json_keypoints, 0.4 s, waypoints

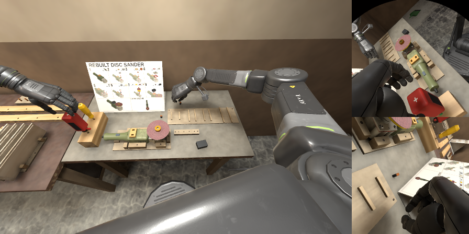R 559 -189 94, 34 1 -94, -4 100 0, 0, tips 16 35 122, 16 57 123, 6 43 72, -10 40 64, -21 39 58. L 493 318 251, 0 0 -100, 35 94 0, 62, tips 15 -8 124, 21 -85 125, 4 -86 125, -12 -86 122, -28 -88 109. Base. Head -17 53. Camera 66 -22 640, 56 -18 -81, -30 -95 0
{"right": {"points": [517.7, -191.0, 206.3, 559.1, -199.3, 93.5, 558.3, -179.3, 93.6], "thumb": [15.7, 35.4, 122.3], "index": [16.3, 56.8, 123.1], "middle": [6.2, 43.4, 72.0], "ring": [-9.9, 40.5, 64.5], "little": [-21.4, 39.2, 58.1]}, "left": {"points": [493.0, 317.9, 370.6, 507.8, 356.4, 250.6, 479.1, 279.2, 250.6], "thumb": [15.5, -8.1, 124.4], "index": [20.7, -85.5, 125.3], "middle": [4.0, -85.5, 125.0], "ring": [-12.3, -85.7, 121.8], "little": [-28.0, -88.0, 109.2]}, "base": [0.0, 0.0, 0.000], "head": [-0.304, 0.933]}

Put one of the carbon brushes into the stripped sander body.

{"right": {"points": [546.4, -234.6, 175.8, 599.0, -238.9, 66.8, 591.3, -207.0, 66.8], "thumb": [15.0, 26.8, 124.3], "index": [15.4, 65.9, 125.6], "middle": [6.2, 43.4, 74.4], "ring": [-9.9, 40.1, 66.4], "little": [-21.3, 39.2, 60.0]}, "left": {"points": [493.2, 318.3, 370.4, 507.9, 356.7, 250.4, 479.2, 279.5, 250.4], "thumb": [15.5, -8.2, 124.4], "index": [20.9, -86.1, 125.0], "middle": [4.1, -86.0, 124.8], "ring": [-12.3, -85.9, 121.8], "little": [-27.7, -87.3, 109.0]}, "base": [-0.1, 0.1, 0.000]}
